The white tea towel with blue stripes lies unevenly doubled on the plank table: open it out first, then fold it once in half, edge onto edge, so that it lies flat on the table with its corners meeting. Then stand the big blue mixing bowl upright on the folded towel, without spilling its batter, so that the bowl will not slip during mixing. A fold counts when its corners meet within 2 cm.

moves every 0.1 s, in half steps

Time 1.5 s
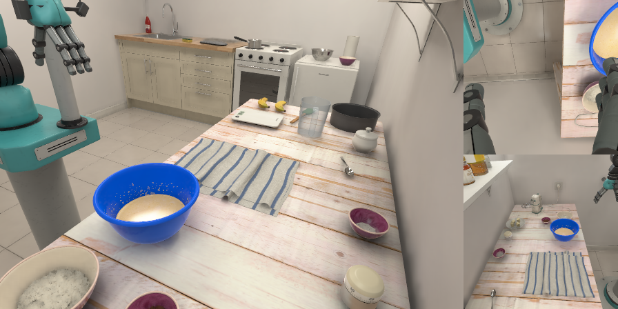C528 R408529399499600500592501460106t500436622i519562623m500562623r481562623

hold
R502510499498500496500t500503500i500496500m500496500r500496500
R506524495495502489500t500507500i500493500m500493500r500493500
R511538490490502480500t500510500i500490500m500490500r500490500
R513550489488502475500t500511499i500490499m500490499r500490499
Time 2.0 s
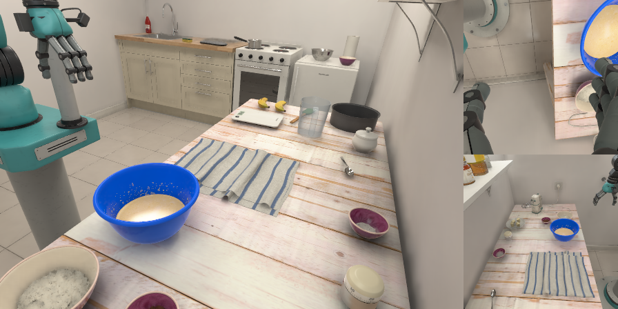C528 R410535398510599495591489459096t500444622i519554624m500554624r481554624

R514558489489502472500t500510499i500489499m500489499r500489499
R517564485488502470500t500508500i500489500m500489500r500489500
R517566485485502469500t500506500i500489500m500489500r500489500
R517568485484502468500t500505500i500489500m500489500r500489500
R517564485485502469500t500506500i500495500m500495500r500495500
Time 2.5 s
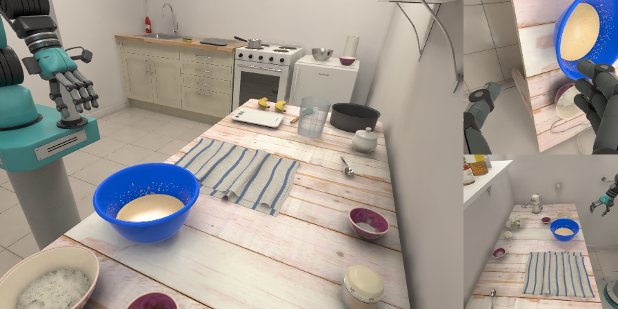C528 R415553393537591482583459461070t500454622i519538623m500538623r481538623

R519564484487504468500t500508499i500495500m500495500r500495500
R519564484487504468500t500509499i500497500m500497500r500497500
R517564485485502469500t500501500
R515560486486502471500t500513499i500491499m500491499r500491499
R514552487488502475500t500501500i500499500m500499500r500499500
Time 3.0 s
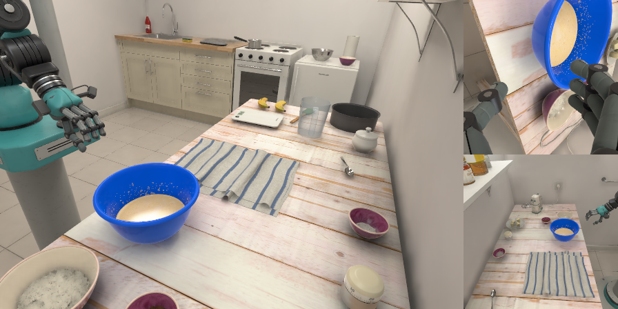C528 R419570389559575470567434466055t500462622i519532623m500532623r481532623

R513542489490502478500t500504500
R509532491492502484500
R505518496495500489500t500501500
R502506499
hold
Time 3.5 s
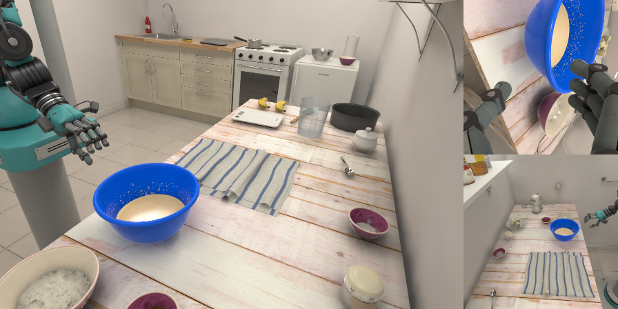C528 R421576388566567466559426469055t500464622i519534623m500534623r481534623

hold
R504502498
R517514494t500504500i500496500m500496500r500496500
R534528488t500505500i500495500m500495500r500495500
R545536483t500505500
R547540482500502500500t500502500i500499500m500499500r500499500
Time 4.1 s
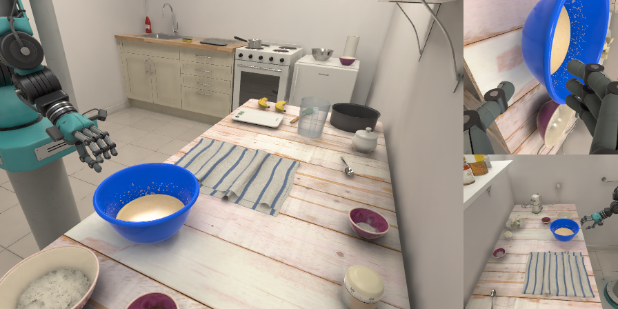C528 R428581385566567466559426469048t500467622i519530623m500530623r481530623

R542544482t500509499i500496500m500496500r500496500
R535544485t500501500i500499500m500499500r500499500
R527538487t500505500i500497500m500497500r500497500
R520530490t500499500i500499500m500499500r500499500
R509516496
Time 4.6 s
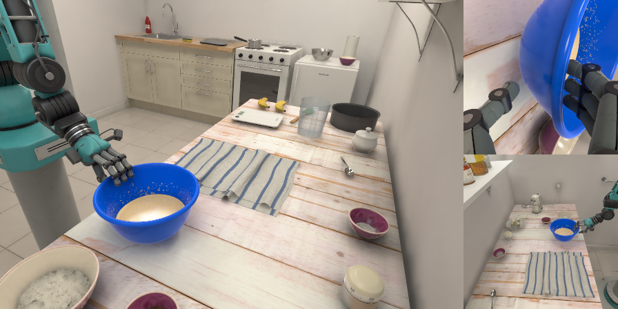C528 R437592381566567465559426469041t500472622i519528623m500528623r481528623

R502504499t500499500
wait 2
Rt500501500i500498500m500498500r500498500
Rt500505500i500495500m500495500r500495500
hold
Rt500505500i500495500m500495500r500495500
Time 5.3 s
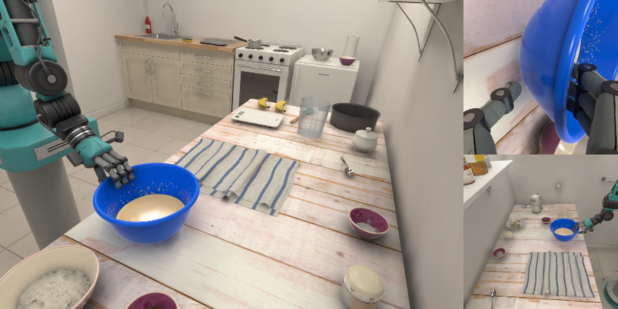C528 R437593381566567465559426469035t500474622i519524623m500524623r481524623

Rt500505500i500495500m500495500r500495500
Rt500505500i500495500m500495500r500495500
Rt500505500i500495500m500495500r500495500
Rt500505500i500495500m500495500r500495500
Rt500505500i500495500m500495500r500495500
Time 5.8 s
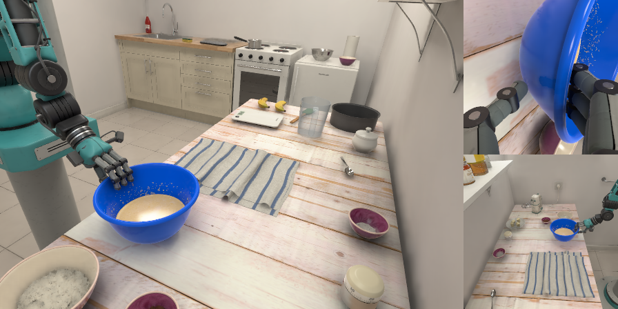C528 R437593381566567465559426469022t500480622i519517623m500517623r481517623

Rt500505500i500495500m500495500r500495500
Rt500505500i500495500m500495500r500495500
Rt500505500i500495500m500495500r500495500
Rt500505500i500495500m500495500r500495500
Rt500505500i500499500m500495500r500495500
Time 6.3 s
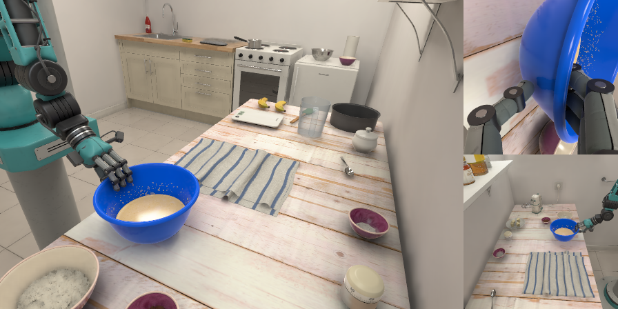C528 R437593381566567465559426469009t500487622i519512624m500510623r481511624

Rt500505500i500500499m500495500r500499500
Rt500505500m500494499
Rt500505500m500500499
Rt500505500
Rt500504498i500497499m500495498r500496498
Rt500515491i500490496m500487495r500489495
Rt500524483i500484493m500481492r500483492
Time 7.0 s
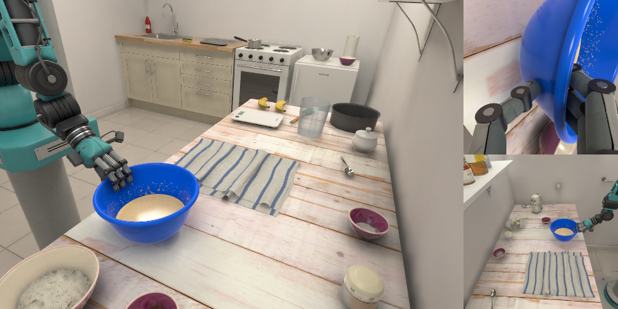C528 R437593381566567465559426469000t500493621i519512622m500508623r481510623

Rt500527480i500483493m500481491r500482492
Rt500526481
Rt500525482
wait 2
R504484500
R513468498
R529458495
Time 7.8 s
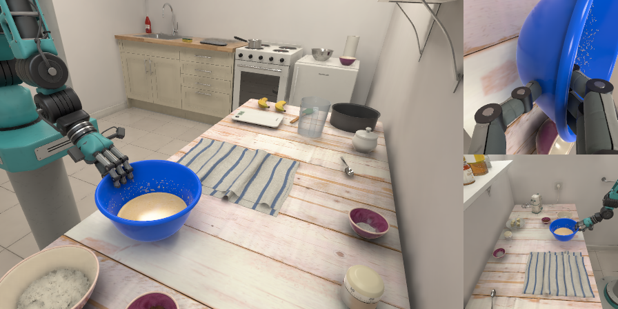C528 R439589381565568466560427468000t500494620i519510623m500507623r481509623

R546456494499498498500
R563468492
R577486490498498496500
R582496490497498495500
R583496489497498495500
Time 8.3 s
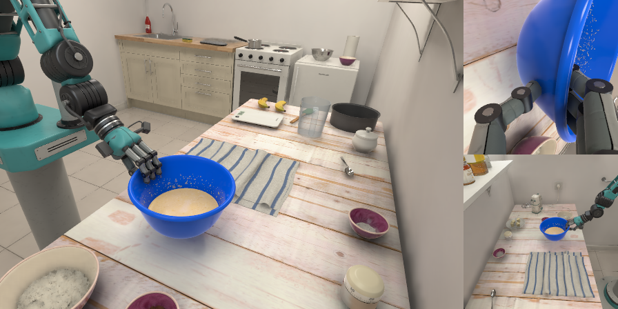C528 R458584378566568467560426469000t500494620i519510623m500507623r481509623

R583494489498498496500
R583496489498498496500
R580496490498498496500
R582496490498496496500
R582496490
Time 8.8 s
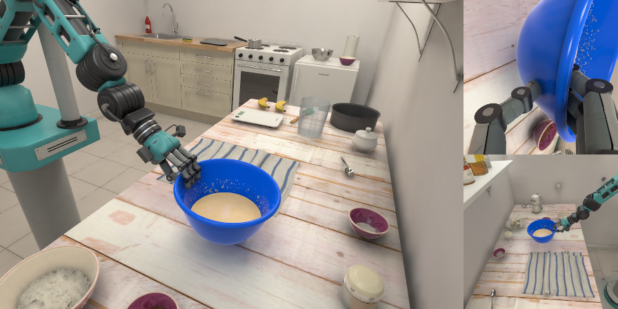C528 R481584374567568469561426471000t500494620i519510623m500507623r481509623

R583496489
R583494489498498496500
R583494489t500525483r500483491
R585496488497498495500
R582496487497498495500
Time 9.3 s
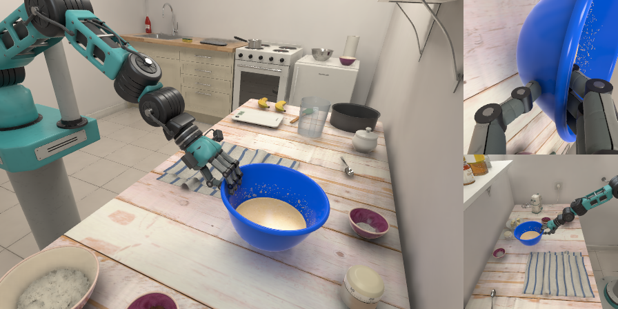C528 R505584370567568470562427472000t500494620i519510623m500507623r481509623

R582496487497496495500
R582500490
R565514491
R548528493
R526530494
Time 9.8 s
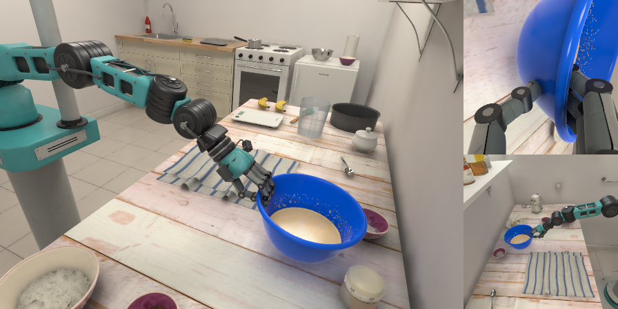C528 R522590368568568471562426473000t500494620i519510623m500507623r481509623

R514522498
R506508499
hold
R502498499
hold
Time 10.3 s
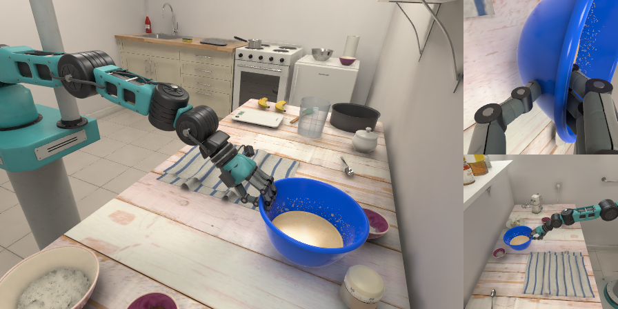C528 R523592368568567470561426473000t500494620i519510623m500507623r481509623

R502502499500500500500t500519488i500488494m500486493r500487494
Rt500507497i500496498m500495498r500495498
Rt500499500i500501500m500501500r500501500
hold
Ri500501500m500501500r500501500
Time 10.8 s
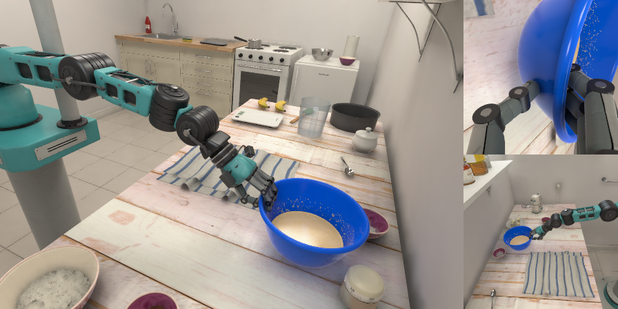C528 R523592368568567471561426473002t500491621i519512623m500508623r481510623

Rt500500499i500501500m500501500r500501500
Rt500498500i500503500m500503500r500503500
Rt500492500i500507500m500508500r500507500
Rt500487500i500510500m500511500r500510500
Rt500482500i500512500m500513500r500512500
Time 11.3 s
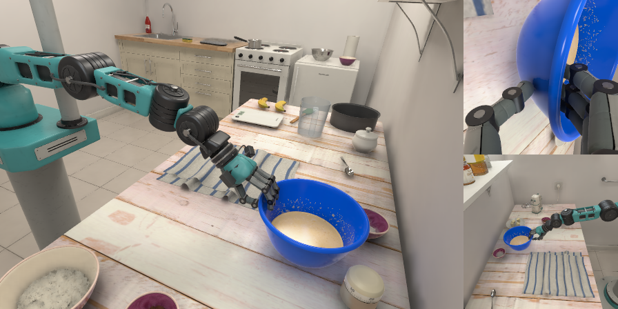C528 R523592368568567470561425473018t500484621i519519623m500516623r481517623

Rt500486501i500510500m500511500r500510500
Rt500492501i500506500m500508500
Ri500502500
hold
hold
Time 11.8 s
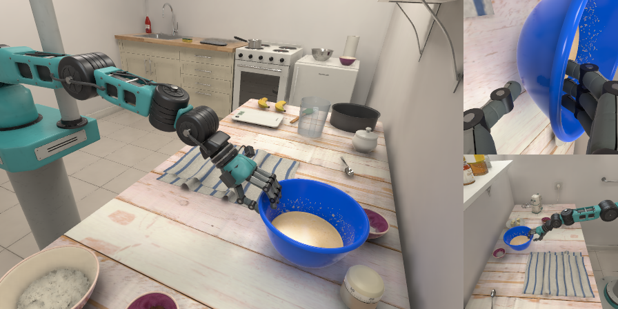C528 R523592368568567470561426473038t500473622i519526623m500526623r481525623

hold
R490478503t500497500i500503500m500503500r500503500
R478456509t500493500i500506500m500507500r500507500
R462436514t500490500i500510500m500510500r500510500
R452430521t500488500i500512500m500512500r500512500
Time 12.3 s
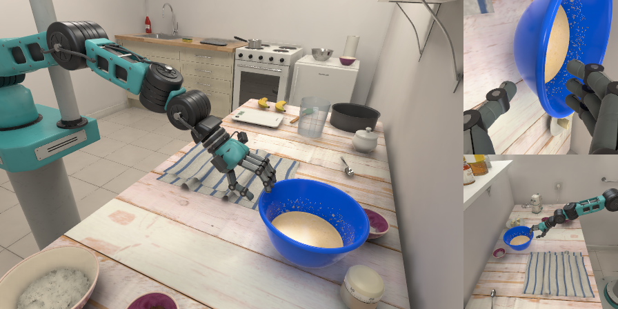C528 R517582370569566470561425473051t500467622i519532623m500532624r481532623

R446428530505498502500t500487500i500512500m500512500r500512500
R443440543512498506500t500487500i500512500m500512500r500512500
R444458558521498507500t500486500i500512500m500512500r500512500
R448476576531496509500t500486500i500512500m500512500r500513500
R450486582535496512500t500486500i500512500m500512500r500513500
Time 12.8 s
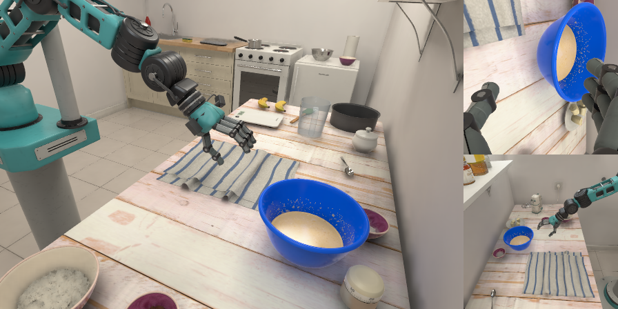C528 R502569386566574485565434462086t500450622i519550623m500550624r481550624

R452488581535496512500t500486499i500511500m500512499r500512499
R466506576534496515500t500491500i500511500m500509500r500511499
R480528569534498519500m500507499
R495550564531502523500t500495500
R506564559526504525500
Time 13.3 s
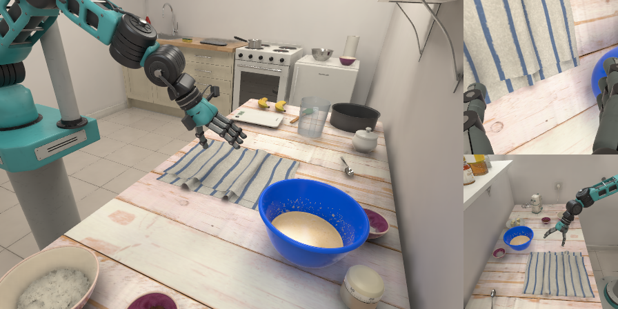C528 R496576407552585510574461445106t500437622i519563623m500562623r481563623

R512570557524504526500m500501500
R513570554524504526500
R510562548522504523500
R508554545520504519500
R505542533516502515500
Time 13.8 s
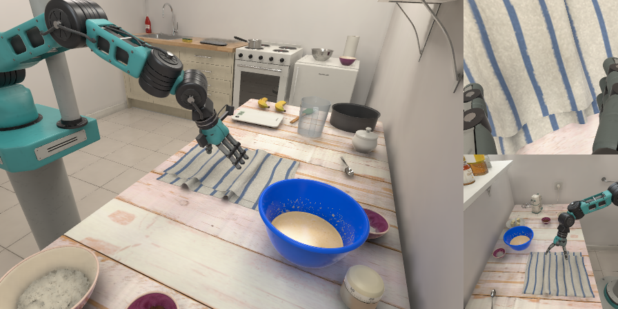C528 R498593421534590526577490437106t500435622i519563623m500563623r481563623

R505532524511502513500
R503516512
R499506503503500501500
hold
hold
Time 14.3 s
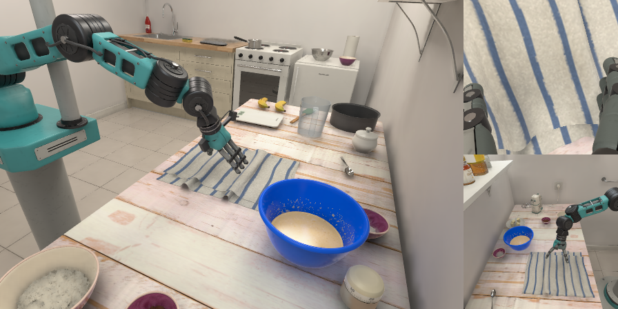C528 R499596423530591530577495436106t500435622i519563623m500563623r481563623

hold
Rt500495497i500505497m500505498r500505498
Rt500485491i500516491m500516492r500515492
Rt500476482i500525483m500525483r500525483
Rt500475479i500525481m500525480r500525480
Ri500518484m500517484r500518484
hold
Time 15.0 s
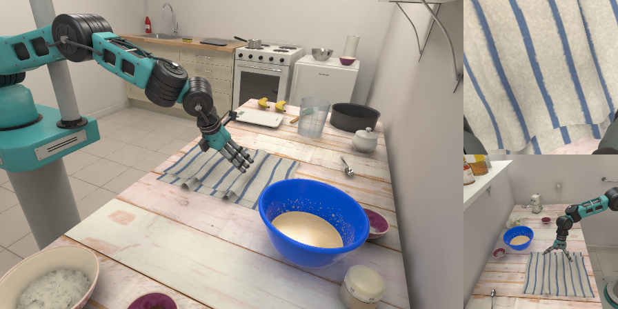C528 R499596423530591530577495436106t500412605i519589605m500587608r481589605

Rt500495494
hold
R501502502
R503518501
R503536501
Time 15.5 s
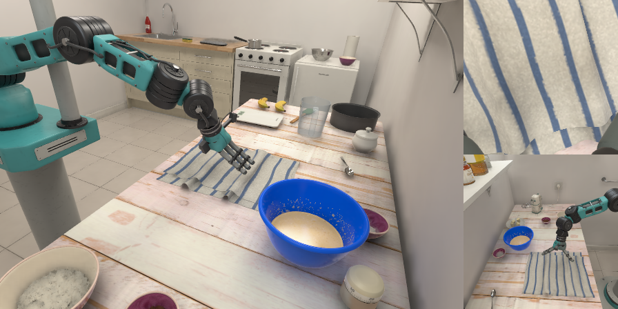C528 R499599423530591530577495436106t500407599i519590604m500590605r481591604

R501550502
R501552502
R500544500
R500534500
R500520500
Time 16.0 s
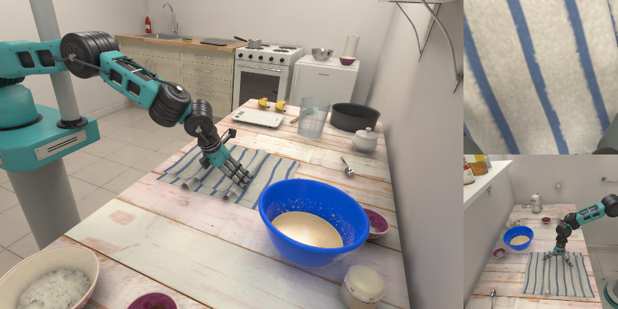C528 R499611423530591530577495436106t500407599i519590604m500590605r481591604

hold
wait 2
R500502500
R499506498
R499508498
R500508500
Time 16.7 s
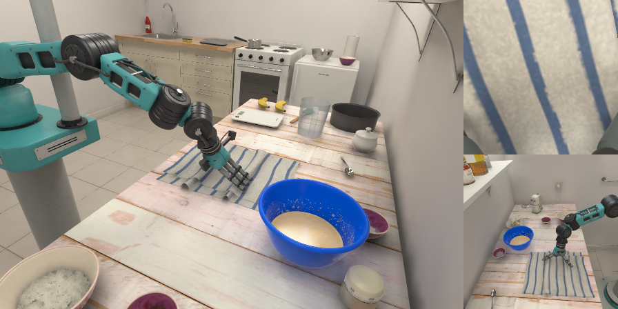C528 R499612423530591530577495436106t500407599i519590604m500590605r481591604

R498506501
R498506501
R500506500
R500508500
R500508500r500502497
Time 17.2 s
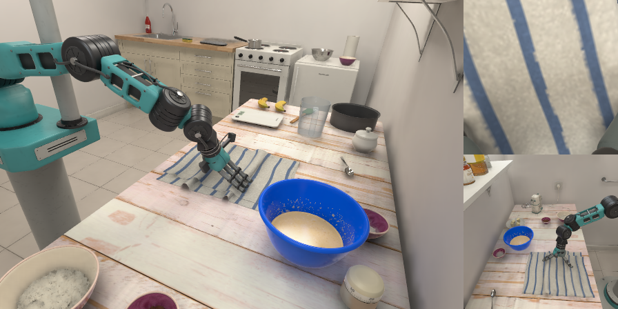C528 R499614423530591530577495436106t500407599i519590604m500590605r481592603

R500500500
Rr500502497
hold
Rr500503496
hold
Rr500504496
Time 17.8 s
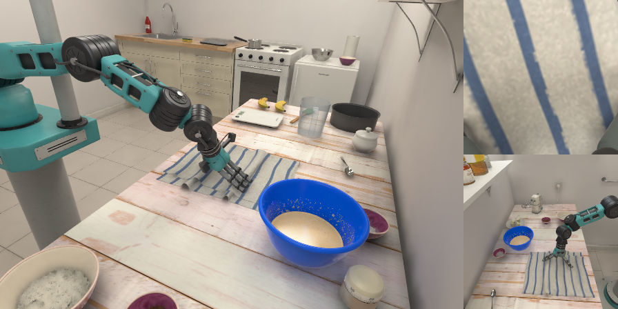C528 R499613423530591530577495436106t500407599i519590604m500590605r481592602

Rt500499499
R500502500
R500504500r500501499
hold
R500504500499500498500r500500501
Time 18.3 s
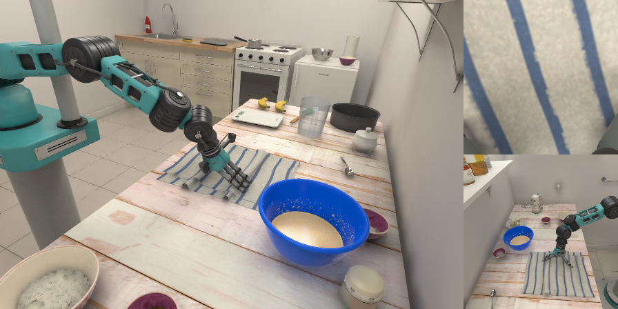C528 R499614423530591530577496436106t500407599i519590604m500590605r481594601

hold
hold
Rr500501499
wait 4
R500506500
hold
hold
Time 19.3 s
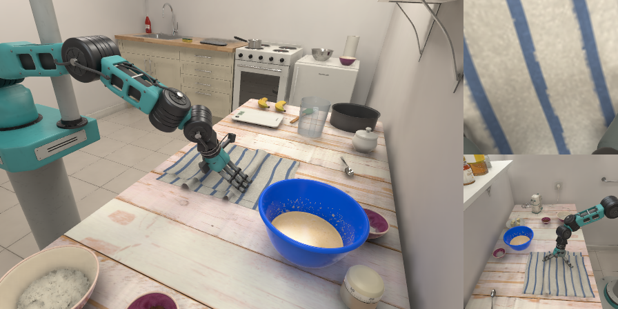C528 R499614423530591530577495436106t500406598i519590604m500590605r481594601

R488504479
R474504459
R464504444
R459504438
R456506432
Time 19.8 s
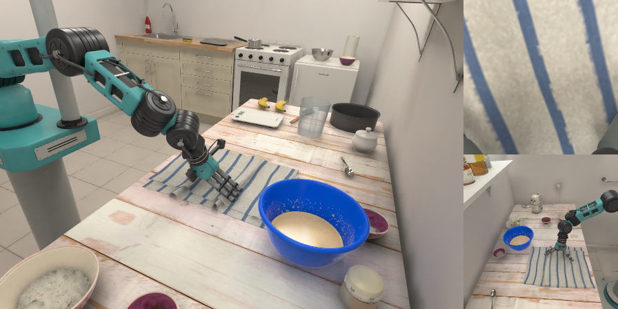C528 R490614411530590530577495436106t500406598i519591604m500590604r481594601

R459506433
R462504430
R464506426t500500501
R466506425
R467506427
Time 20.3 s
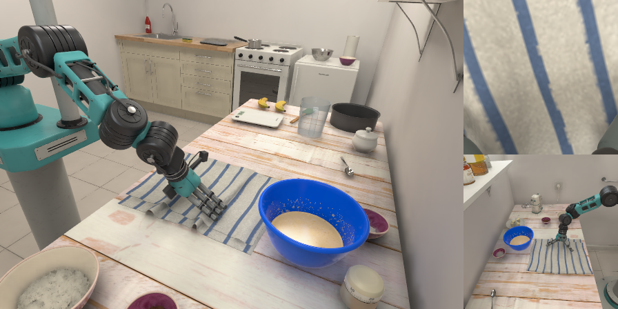C528 R480614392530590530577496436106t500407599i519591604m500590604r481594601

R469506426
R469506426
R468506429
R467506427
R469506426
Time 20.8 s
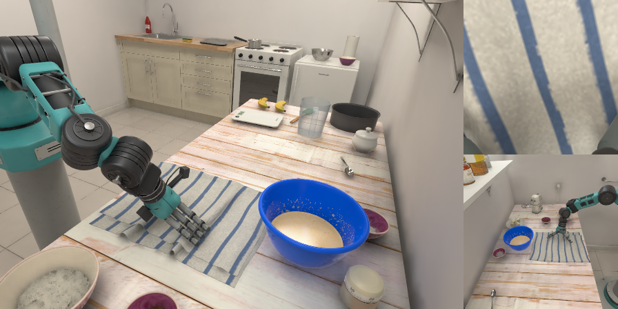C528 R471614372530590530577495436106t500406598i519591604m500590604r481594601

R469506426
R471506430t500501501
R473506435
R478506446
R484506461
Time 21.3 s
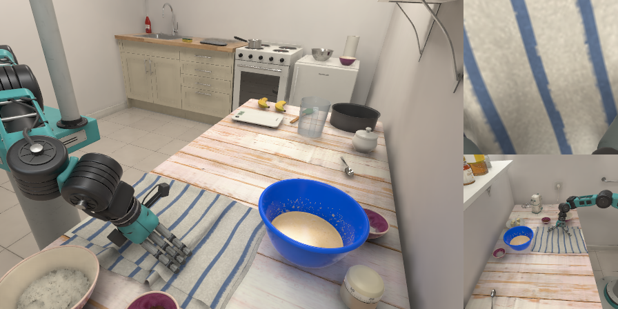C528 R464614356530591530577495436106t500406598i519591604m500590604r481594601

R490506478
R497506490499500498500
Rt500501502
hold
R501502497
